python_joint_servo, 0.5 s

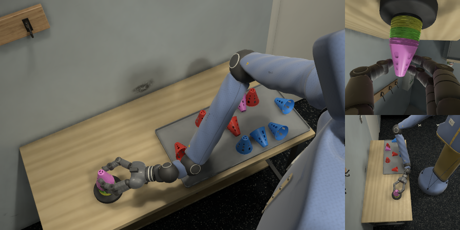R joints 56 25 -121 88 51 -30 -30, 817 64 122, 85 49 -20, -51 86 -6, 40, tips 0 -34 176, 15 33 178, -15 23 178. Torso joints 893. Base. Camera 56 487 1570, 39 -45 -80, -82 -57 -8
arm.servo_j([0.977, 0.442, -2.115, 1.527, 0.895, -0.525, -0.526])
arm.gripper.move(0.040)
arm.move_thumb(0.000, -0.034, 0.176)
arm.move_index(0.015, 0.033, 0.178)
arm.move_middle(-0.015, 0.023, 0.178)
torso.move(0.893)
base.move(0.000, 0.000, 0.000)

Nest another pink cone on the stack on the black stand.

arm.servo_j([0.978, 0.443, -2.115, 1.529, 0.893, -0.527, -0.526])
arm.gripper.move(0.047)
arm.move_thumb(0.000, -0.038, 0.176)
arm.move_index(0.015, 0.038, 0.178)
arm.move_middle(-0.015, 0.028, 0.178)
